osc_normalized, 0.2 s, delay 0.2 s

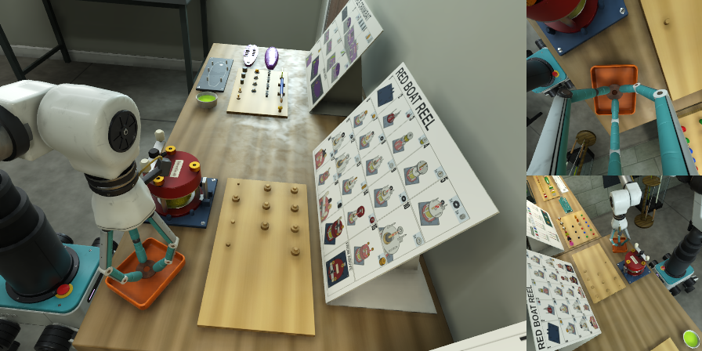R 465 -186 29, 0 0 -100, 56 -83 0, 22, tips 0 -16 199, 16 9 200, -14 11 199. Base. Camera 662 -470 530, -2 73 -68, 99 8 6

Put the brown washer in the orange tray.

[-0.002, -0.002, -0.008, 0.000, 0.000, 0.000, 0.91, 0.000, 0.000, 0.000, 0.000, 0.000, 0.000, 0.000, 0.000, 0.000, 0.000, 0.000, 0.000]
